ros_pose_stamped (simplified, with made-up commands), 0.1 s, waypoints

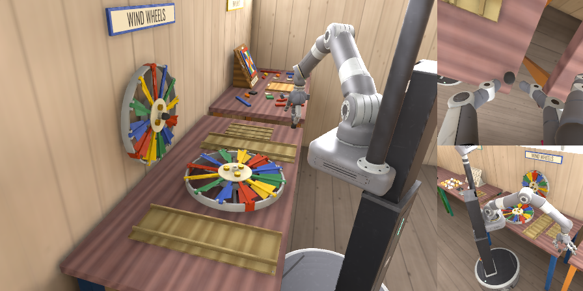R 564 -429 854, 0 0 -100, 70 -72 0, 38, tips 0 -32 176, 30 125 157, 0 29 178, -30 125 157. Base. Camera -291 1060 1520, 63 -63 -46, -70 -71 2
pose: {position: {x: 0.5637, y: -0.4291, z: 0.8536}, orientation: {x: 0.926, y: 0.377, z: -0.002, w: 0.000}}
gripper: {position: 0.0376}
thumb: {thumb_x: 0.0000, thumb_y: -0.0316, thumb_z: 0.1760}
index: {index_x: 0.0303, index_y: 0.1248, index_z: 0.1570}
middle: {middle_x: 0.0000, middle_y: 0.0293, middle_z: 0.1781}
ring: {ring_x: -0.0303, ring_y: 0.1246, ring_z: 0.1568}
base: {forward: 0.0000, left: 0.0000, turn_left: 0.000}

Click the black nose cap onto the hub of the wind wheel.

pose: {position: {x: 0.5628, y: -0.4289, z: 0.8484}, orientation: {x: 0.926, y: 0.377, z: -0.002, w: 0.000}}
gripper: {position: 0.0379}
thumb: {thumb_x: 0.0000, thumb_y: -0.0314, thumb_z: 0.1760}
index: {index_x: 0.0303, index_y: 0.1241, index_z: 0.1572}
middle: {middle_x: 0.0000, middle_y: 0.0294, middle_z: 0.1781}
ring: {ring_x: -0.0303, ring_y: 0.1245, ring_z: 0.1564}
base: {forward: -0.0001, left: 0.0000, turn_left: 0.001}
